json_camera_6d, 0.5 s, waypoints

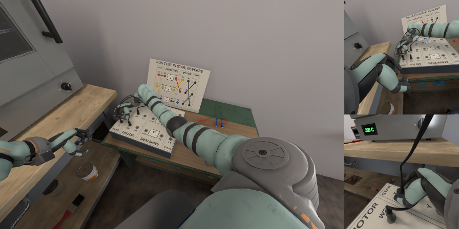R -283 31 617, -23 97 0, -97 -23 10, 0, tips 16 29 90, 16 46 89, 6 38 55. L -280 106 393, 38 55 74, 17 75 -64, 11, tips 14 -22 90, 14 -57 92, 6 -36 62. Base. Head -36 41. Camera 613, 9 -66 -75
{"right": {"position": [-0.283, 0.031, 0.617], "rotation": [-0.103, -0.020, -0.994, -0.968, -0.229, 0.105], "gripper": 0.000, "thumb": [0.016, 0.029, 0.090], "index": [0.016, 0.046, 0.089], "middle": [0.006, 0.038, 0.055]}, "left": {"position": [-0.280, 0.106, 0.393], "rotation": [0.907, -0.376, -0.191, 0.174, 0.747, -0.641], "gripper": 0.011, "thumb": [0.014, -0.022, 0.090], "index": [0.014, -0.057, 0.092], "middle": [0.006, -0.036, 0.062]}, "base": [0.000, 0.000, 0.000], "head": [-0.620, 0.718]}

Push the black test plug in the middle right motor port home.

{"right": {"position": [-0.264, -0.001, 0.634], "rotation": [-0.088, -0.017, -0.996, -0.966, -0.241, 0.090], "gripper": 0.012, "thumb": [0.014, 0.022, 0.091], "index": [0.014, 0.056, 0.091], "middle": [0.006, 0.037, 0.062]}, "left": {"position": [-0.279, 0.106, 0.393], "rotation": [0.907, -0.375, -0.190, 0.174, 0.747, -0.642], "gripper": 0.011, "thumb": [0.014, -0.022, 0.090], "index": [0.014, -0.056, 0.091], "middle": [0.006, -0.037, 0.063]}, "base": [0.000, 0.000, 0.000], "head": [-0.619, 0.718]}
